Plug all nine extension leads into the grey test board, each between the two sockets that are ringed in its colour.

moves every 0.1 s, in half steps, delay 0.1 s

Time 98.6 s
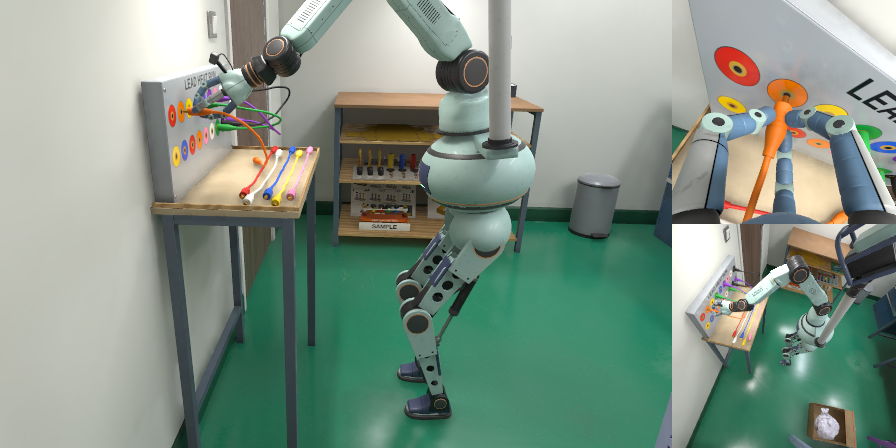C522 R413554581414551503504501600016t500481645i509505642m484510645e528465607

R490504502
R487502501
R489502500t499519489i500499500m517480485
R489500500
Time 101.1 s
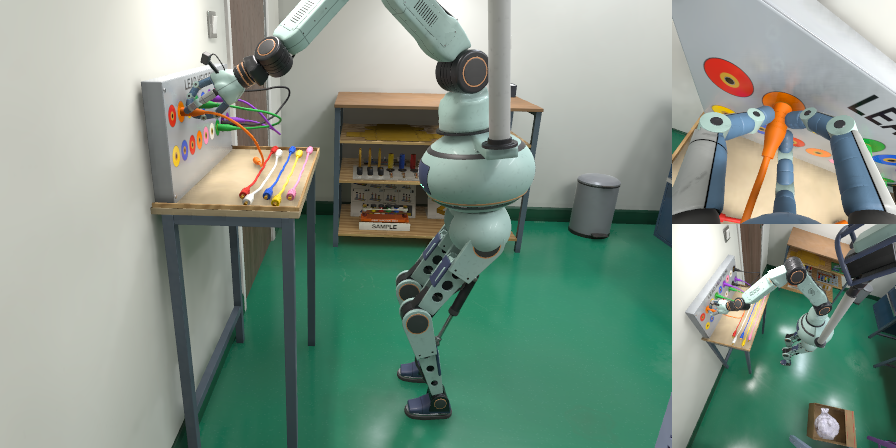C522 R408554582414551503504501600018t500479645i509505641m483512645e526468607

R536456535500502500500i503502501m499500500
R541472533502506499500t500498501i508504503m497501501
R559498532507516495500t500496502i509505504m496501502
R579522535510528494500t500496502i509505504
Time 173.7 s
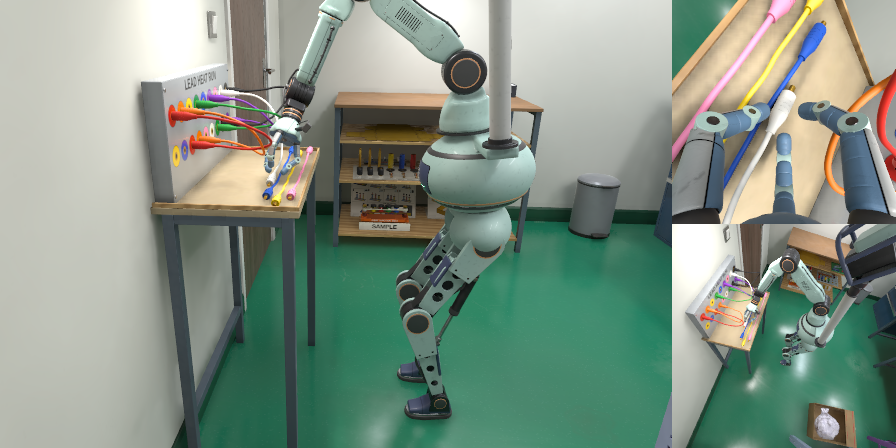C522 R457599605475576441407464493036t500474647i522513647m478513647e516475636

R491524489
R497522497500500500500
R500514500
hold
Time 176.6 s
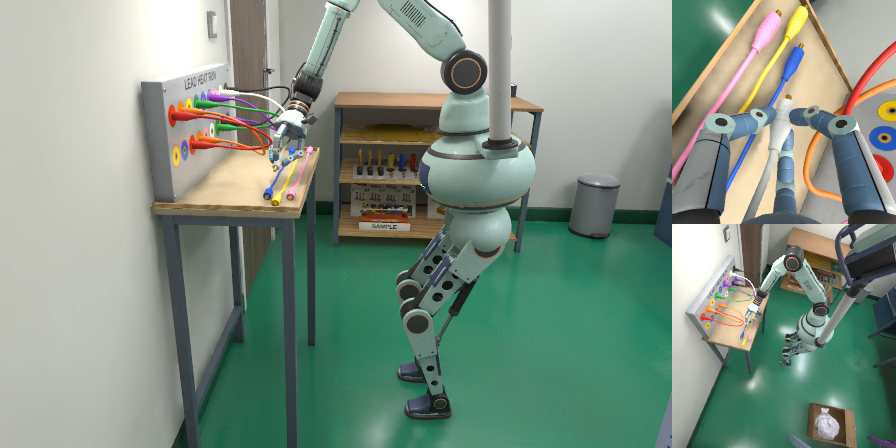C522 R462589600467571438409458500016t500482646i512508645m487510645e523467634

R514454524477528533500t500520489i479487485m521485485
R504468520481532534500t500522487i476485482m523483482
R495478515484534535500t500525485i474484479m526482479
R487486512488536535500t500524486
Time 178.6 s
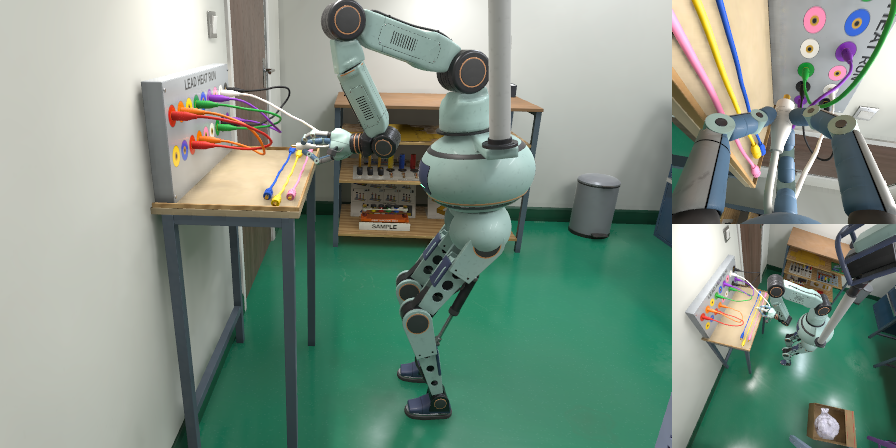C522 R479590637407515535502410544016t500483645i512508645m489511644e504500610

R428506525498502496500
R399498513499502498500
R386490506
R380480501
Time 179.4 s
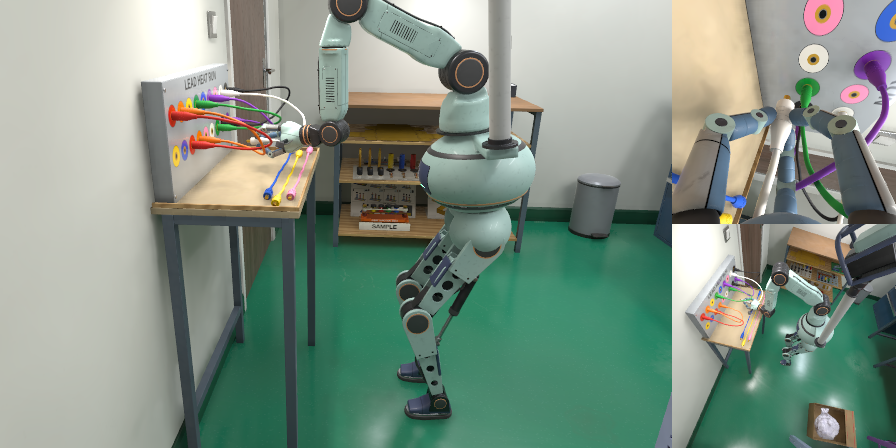C522 R440587645409519537500411545016t500483645i512508645m489510644e508488623

R429474501
R444478501
R461484501
R482494499
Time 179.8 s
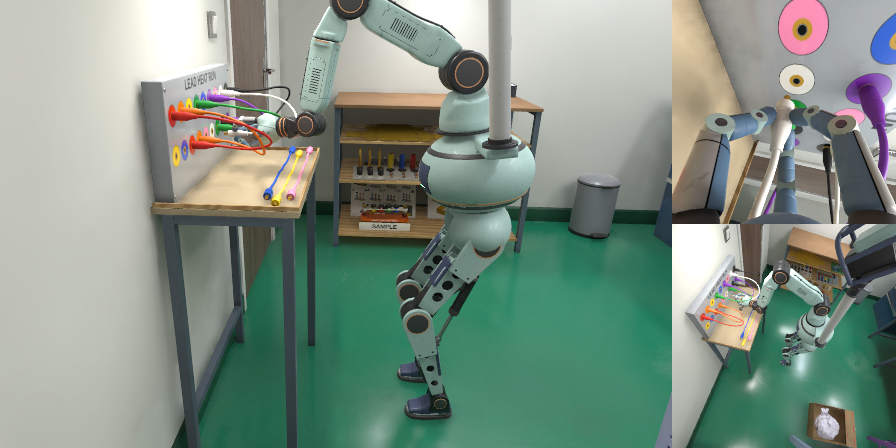C522 R426582645409519537500411545016t500483645i512508645m489510644e509486624

Rt500519490i479487485m520485486
R500500500t500517491i482489487m517486488
hold
R494500500501498502500i481489488
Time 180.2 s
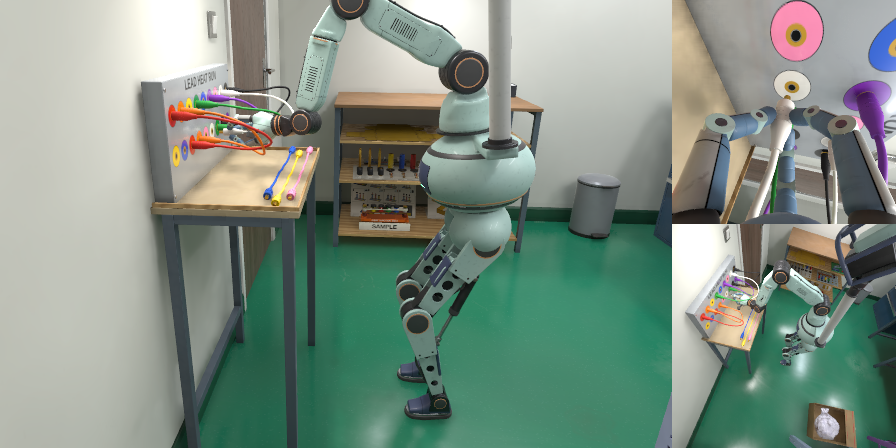C522 R422581645409519537500411545016t500482646i512508645m489511644e509486624

R481498501502496504500
R477498501500496504500
R481498501500496504500
R487500501
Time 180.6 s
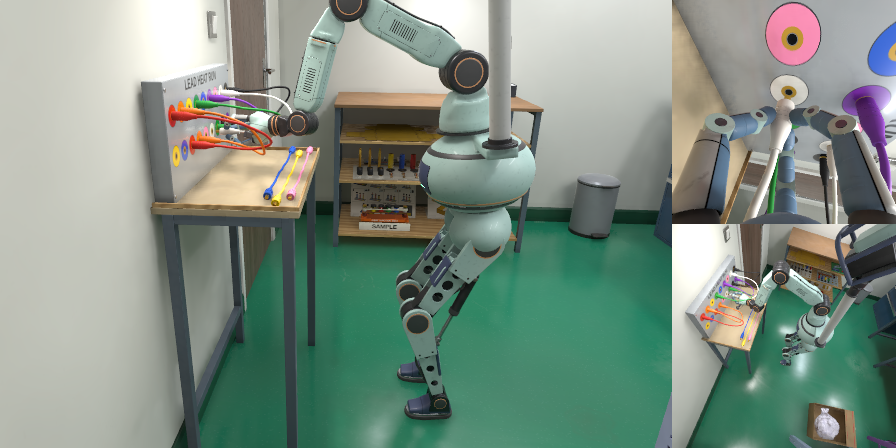C522 R419580645408517535501411545016t500482646i512508645m488510644e508488625

R492500501t500520489i479487485m521485485
R491500504t500523487i476485482m523483482
R490500506t500525486i474484479m526482480
R489502505
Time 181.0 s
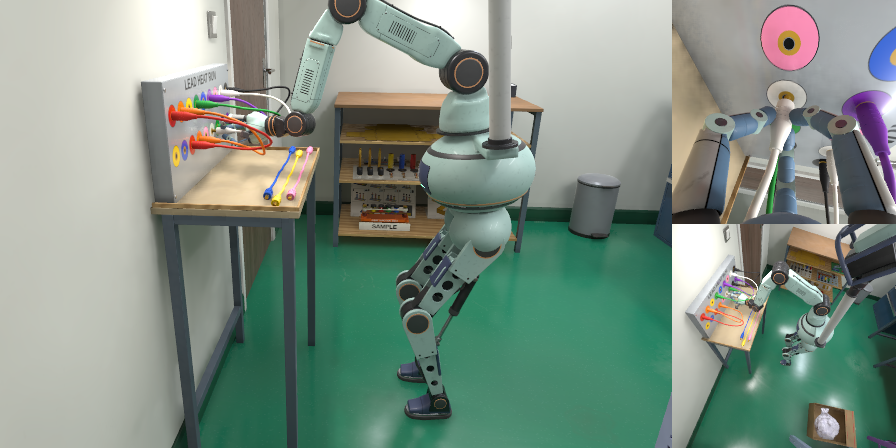C522 R416580646407516534501411545016t500482645i512508645m489510644e507489626

R488500503
R487500501
R486500502
R487500501
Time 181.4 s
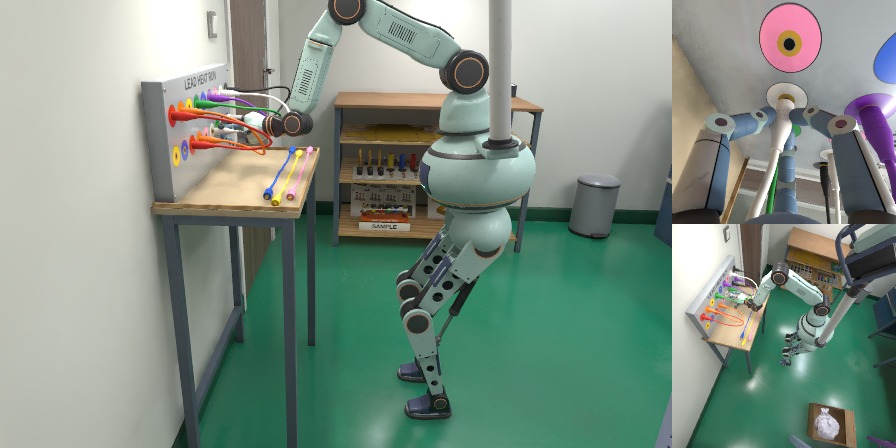C522 R415581646407516534501411545015t500482645i512507644m489510644e507490626

hold
hold
R484500504
R478500505
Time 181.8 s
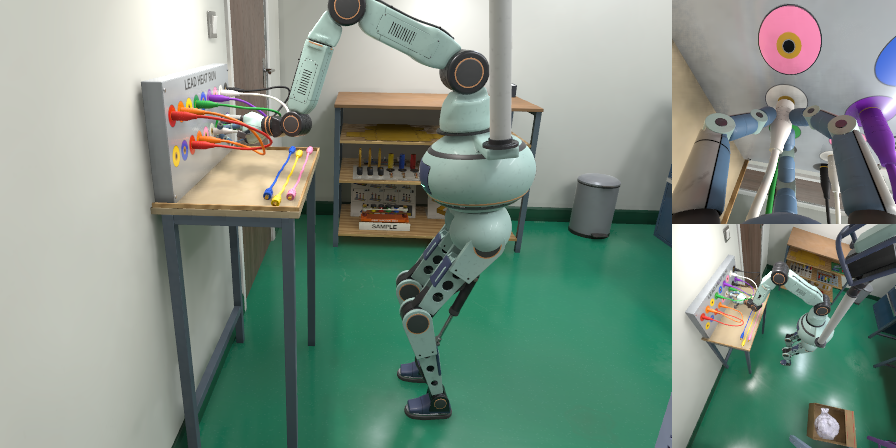C522 R414581646407516534501411545015t500482645i512508644m489510644e507490626

R476502505
R476502505
R474502506
R472502505
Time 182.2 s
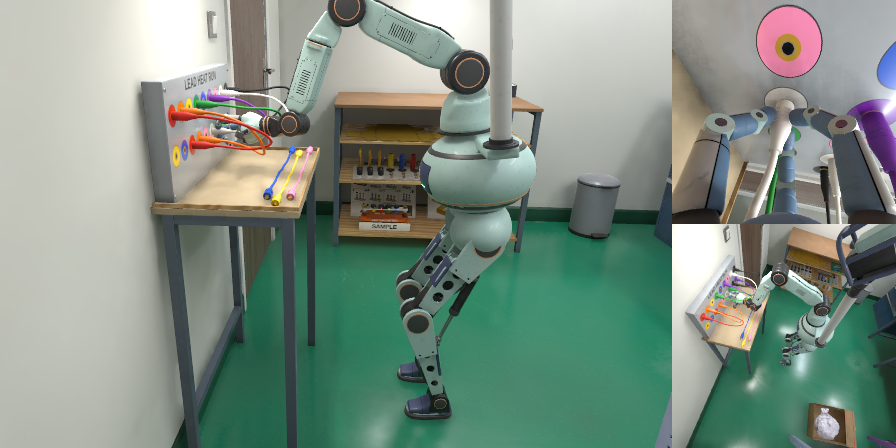C522 R413581646407516534501411545015t500482645i512507644m489510644e506491626

R472502505500500500500
hold
hold
R486500503t500513494i486491492m514490492
R496498502t500500501i499500500m501500500
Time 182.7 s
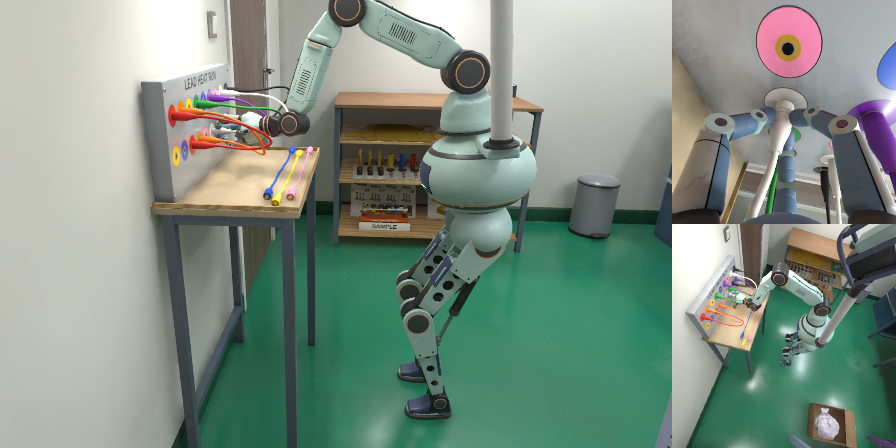C522 R412581646407516533501411545015t500482645i512508643m489510644e506491626

R497498499t500498500i501501500m498501500
R497498497t500496500i503502500m497502500
R512488487t500494499i506504500m494502500
R533480476t500494500i508505502m491502502
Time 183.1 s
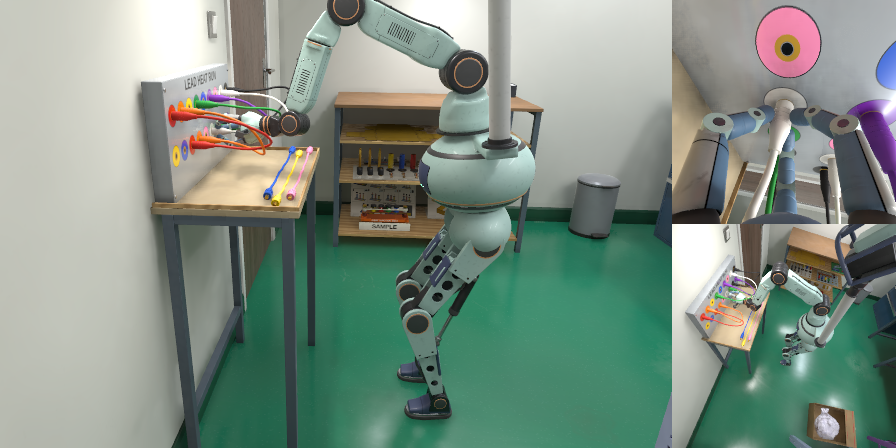C522 R413580646407516533501411545020t500479646i513508644m487512644e506491626

R548484470i507504502m490501502
R555494471i505502502m494501502
R563508474m498500501
R574522474
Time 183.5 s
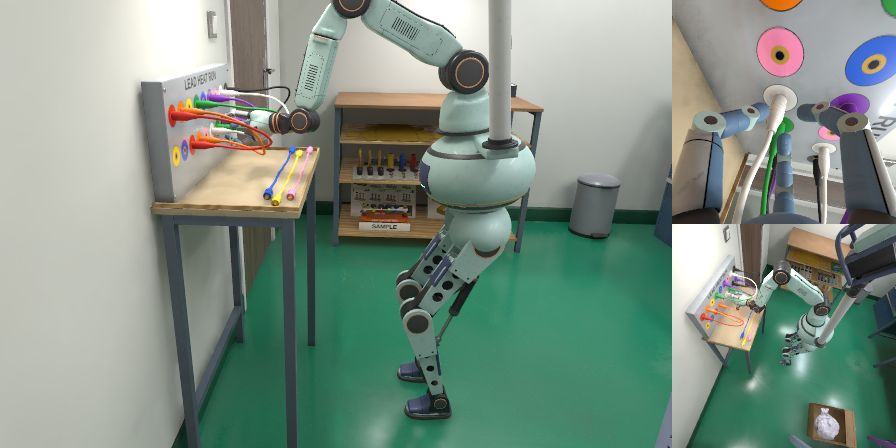C522 R422577640407516533501411545036t500474646i521513646m477513646e510485622

R586530473
R597534469t500503501i498499501m503498500
R608536467t500506498i492495497m509495496
R609534466500498500500t500503500i498499500m502499500
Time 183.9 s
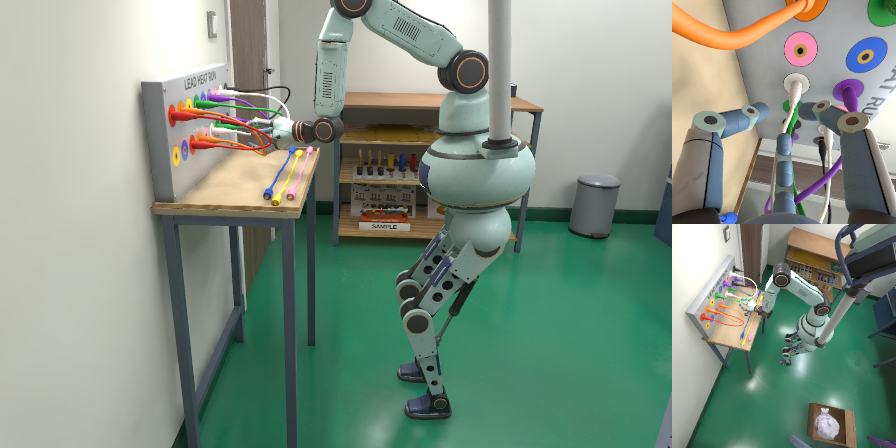C522 R440583634407516533501411545036t500474646i522513647m477513647e510486616

R600532464497492499500t500508497i489494495m511494495
R585528459493484499500t500499501i503502501m497501501
R549520456490472496500m497501501
R516510455486462493500
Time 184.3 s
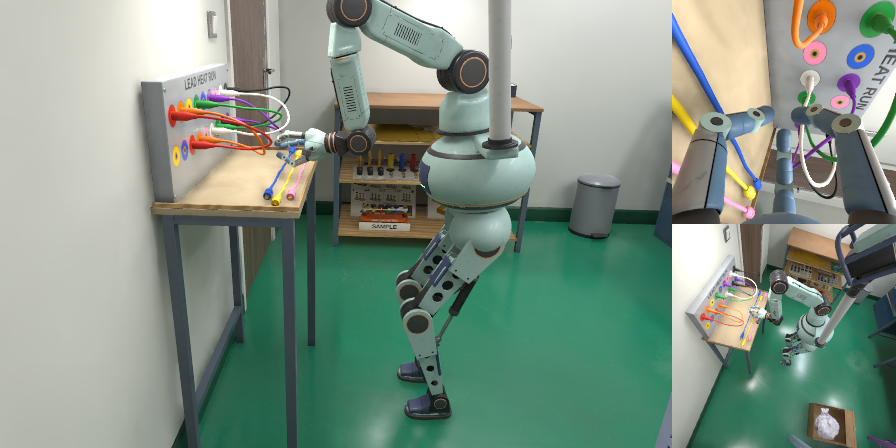C522 R462590625405518527497412547020t500480645i514508644m485509644e508492608

R497502451480452489500
R493496447478444483500m499501501
R497490445480440478500
R504484442483440474500
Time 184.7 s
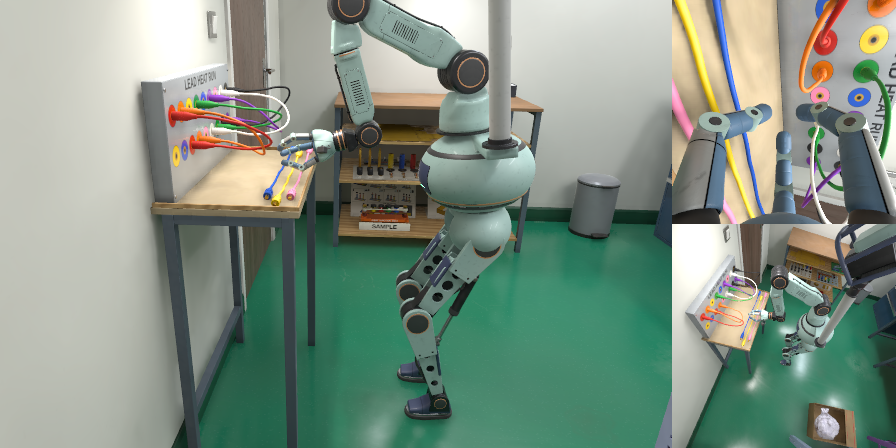C522 R464591614404527491472420554030t500477646i520512646m480511646e508488618

R513478441488438470500
R520474438492438469500
R528468437495438467500
R531466438501442465500
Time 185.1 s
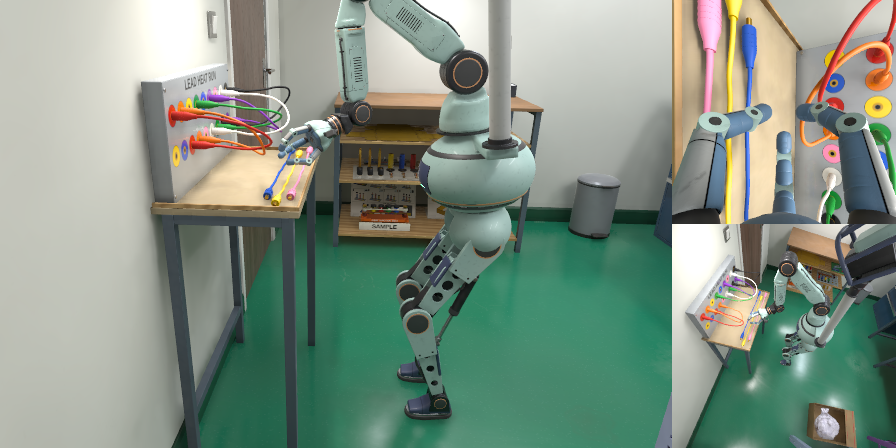C522 R467587599425542449436435541031t500477646i520512646m480512647e517473630

R526468436507442465500
R517474435511444468500
R499492451512456476500
R480512463510468483500
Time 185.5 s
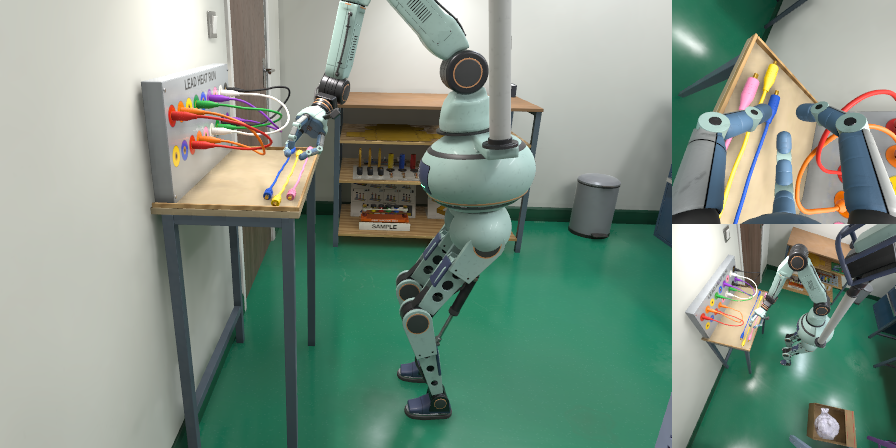C522 R474581584464558427411454507031t500477646i520512646m480512647e527463629

R458544481507482491500
R441568494
R444570499
R453558502
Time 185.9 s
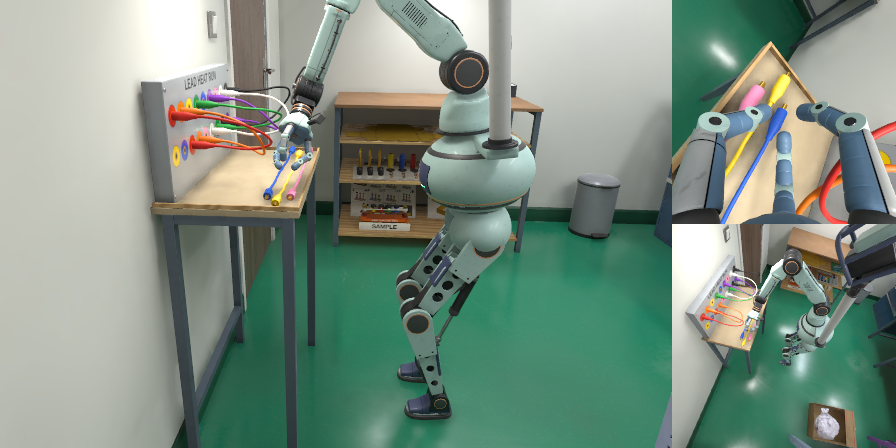C522 R467590579480564426408462491031t500477646i520512646m480512647e519472626

R473532502
hold
hold
R500500500
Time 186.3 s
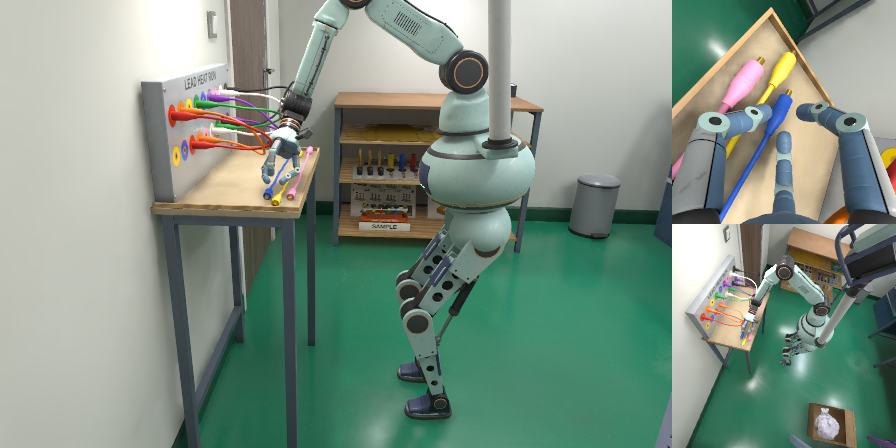C522 R460598579480564426408462491031t500477646i520512646m480512647e513480626

R497502497
R485510484
R473520472
R476526473498498501500
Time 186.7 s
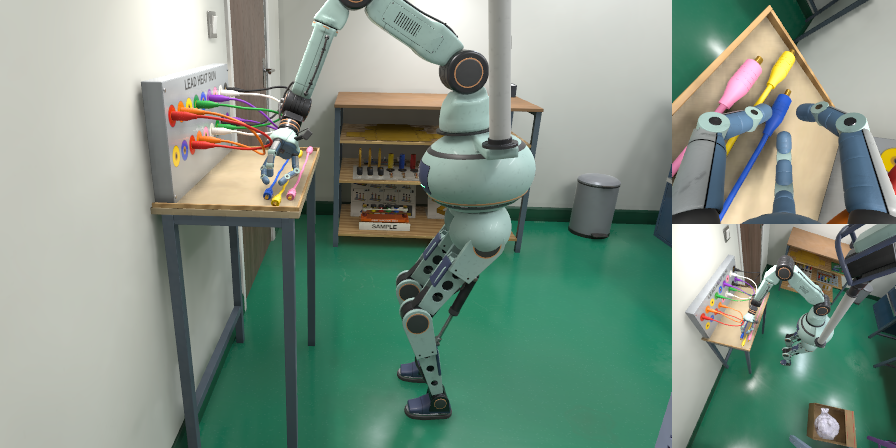C522 R459599578480564426408461492031t500477646i520512646m480512647e512481626

R486526482
R493524494i500500501
R497522499
R500514500
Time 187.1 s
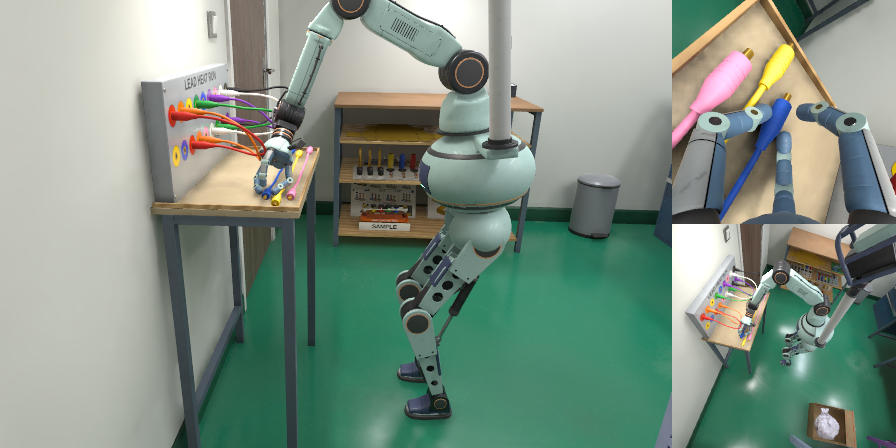C522 R456604573480564425408461491031t500477646i520512646m480512647e509487623

hold
Rt500497502
hold
Rt500502502i495497500m503496500
R497510499t500503501m504496500
R496512500t500503501i495497500
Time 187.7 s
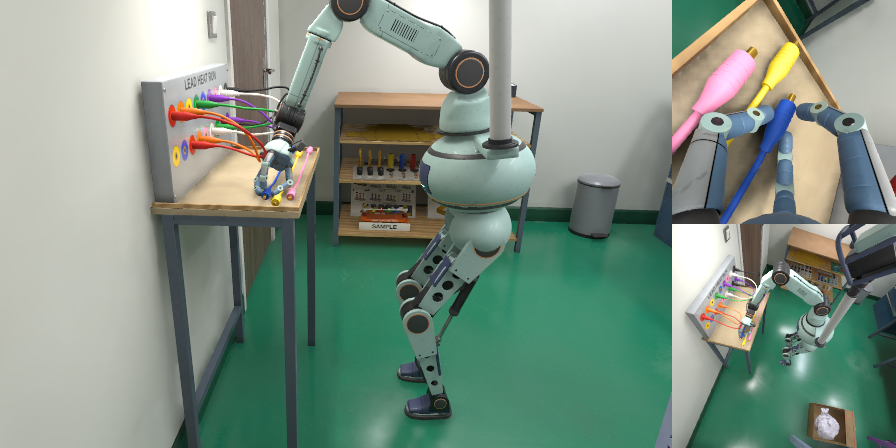C522 R456605574480563425408461491028t500480646i520511647m481512647e508488623

R496512500t500501499i496498498m503497498
R496514500t500507497i489494494m511492494
Rt500513494i483490490m517487490
R497508499t500514494i481489489m519486489
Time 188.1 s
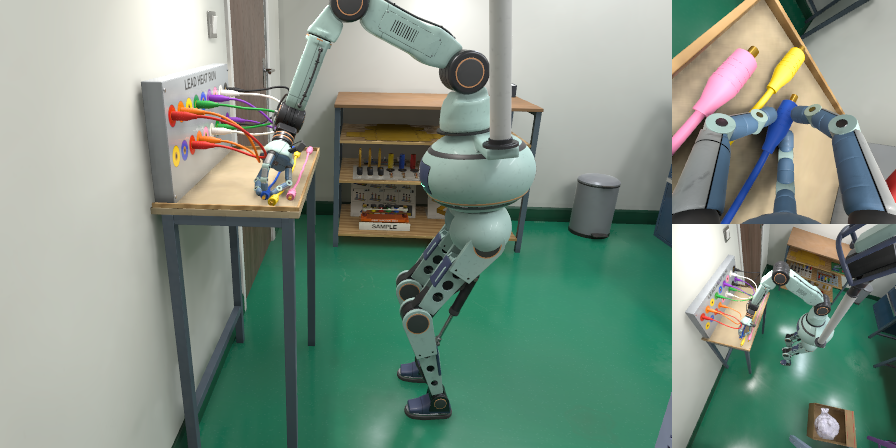C522 R456606574481563425408461491020t500483645i515508646m484513646e508488623

R499492498
R502474499
R513462499
R522462500t500513494i488493492m516488490
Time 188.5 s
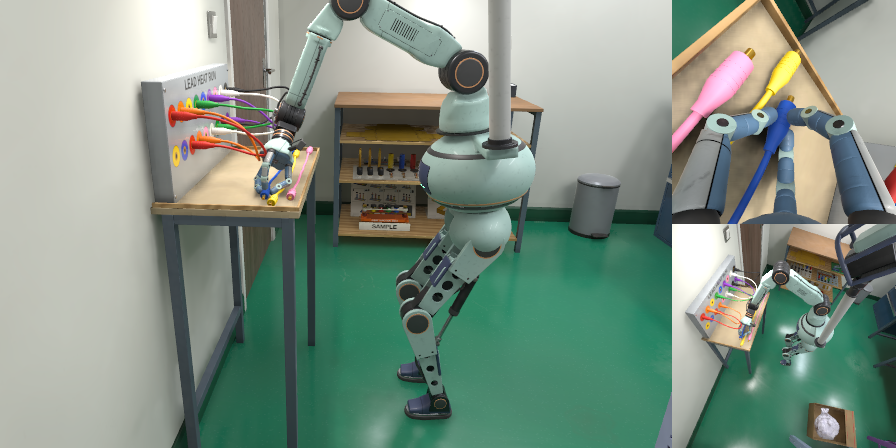C522 R456603573480563425408461491016t500483646i510505644m485512646e509486623

R515478500499500498500t500510496i492496495m513490493
Rt500511495i491495494m514490492
R500500500t500513494i489494493m516489491
Rt500514493i487493492m518488490
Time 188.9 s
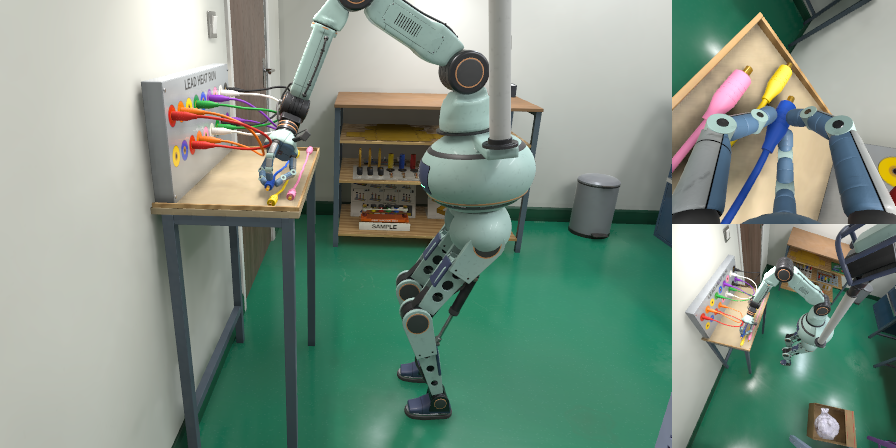C522 R459598573480563425408461492016t500483646i510505644m484511646e512481623

R504494498t500518491i483491489m522485486
R521472494t500524486i476486481m530481478
R539446489t500525485i475486480m530480477
R554424478500506504500t500525485m530480477
